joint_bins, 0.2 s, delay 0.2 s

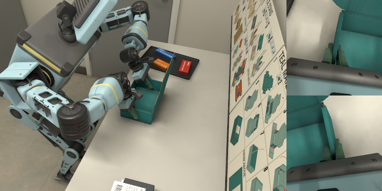R joints 138 33 -103 123 71 -80 96, 499 -109 34, 43 -1 -90, -5 -100 -2, 8. L joints 143 32 -111 127 60 -78 95, 514 121 39, 59 4 -80, -6 -99 -10, 12. Torso joints 297. Base. Camera 702 -869 893, -17 71 -68, 96 26 4

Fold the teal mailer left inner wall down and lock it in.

128 128 128 128 128 128 128 12 125 127 127 127 124 128 130 17 128 128 128 128
